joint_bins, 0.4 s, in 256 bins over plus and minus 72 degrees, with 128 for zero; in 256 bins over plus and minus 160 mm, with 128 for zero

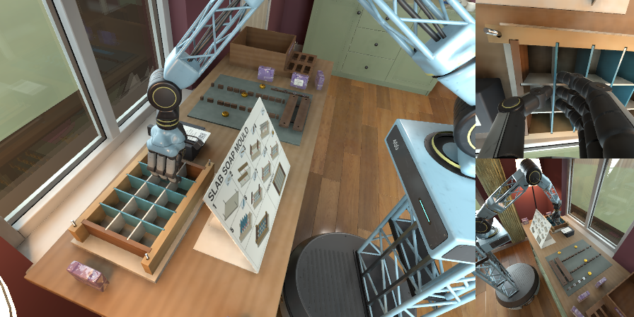R joints 24 54 28 94 -27 37 -60, 785 -24 90, 4 10 -99, 25 96 11, 5, tips 0 -16 175, 30 12 178, 0 12 178, -30 12 178. Torso joints 603. Base. Camera 549 500 726, 4 -70 -72, -99 -12 6

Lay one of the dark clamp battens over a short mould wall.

131 117 130 131 133 134 131 15 128 128 128 128 129 128 128 129 128 128 129 128 128 128 128 128
